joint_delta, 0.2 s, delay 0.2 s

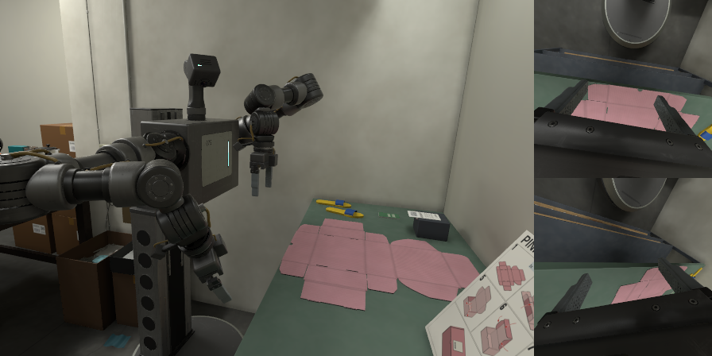R joints 42 90 -40 128 -66 24 97, 347 -388 107, 8 55 -83, -62 68 39, 110. L joints 122 -5 -85 120 -75 28 -140, 314 -35 224, 0 0 -100, 0 100 0, 110. Torso joints 656. Base. Camera 663 -970 493, -33 92 -23, 94 34 3

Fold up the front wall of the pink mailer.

R759393268528488497390500 L499500500501500499501500 B500500500
